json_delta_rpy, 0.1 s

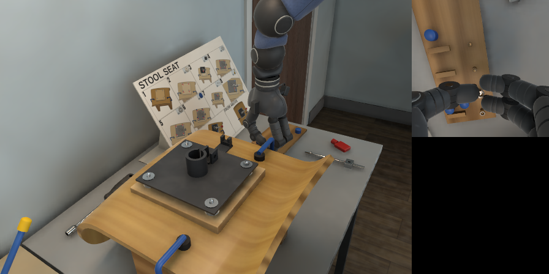R 246 -836 71, 0 0 -100, -37 93 0, 1, tips 0 -13 158, 15 8 159, -15 12 161. Base. Camera 601 -107 625, -21 -81 -54, -95 29 -7

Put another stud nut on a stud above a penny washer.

{"arm": {"position": {"x": 6.5, "y": 8.2, "z": 15.3}, "rotation": {"roll": -0.1, "pitch": 0.0, "yaw": 6.6}}}
